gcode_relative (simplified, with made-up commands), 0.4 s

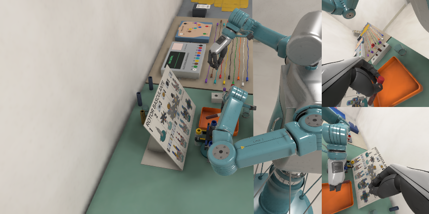R 424 -138 302, 1 7 -100, 73 68 6, 0, tips 15 42 124, 24 51 126, 6 51 125. L 361 -37 116, 16 1 -99, -17 99 -1, 10, tips 15 -34 124, 24 -61 126, 6 -56 125. Base. Camera 376 916 1020, 22 -70 -68, -97 -25 -6

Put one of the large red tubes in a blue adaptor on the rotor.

T2 G91 G1 X9.3 Y35.7 Z56.4 A-3.4 B14.7 C0.0 S0.0
